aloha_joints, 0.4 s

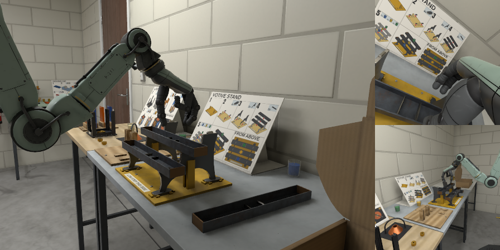R joints -15 12 123 -9 -98 10, 583 117 191, 2 -1 -100, 100 1 2, 60, tips 19 17 149, 31 95 150, 8 96 150, -13 50 70. Torso joints 750. Base. Camera 292 -689 329, 37 91 -18, 93 -38 1
[-0.257, 0.206, 2.150, -0.163, -1.707, 0.171, 0.52, 0.019, 0.017, 0.149, 0.031, 0.095, 0.150, 0.008, 0.096, 0.150, -0.013, 0.050, 0.070, 0.750, 0.000, 0.000, 0.000]

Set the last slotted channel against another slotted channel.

[-0.143, 0.273, 2.070, -0.270, -1.730, 0.312, 0.55, 0.019, 0.015, 0.149, 0.031, 0.097, 0.150, 0.008, 0.098, 0.150, -0.013, 0.048, 0.079, 0.750, 0.000, 0.000, 0.000]
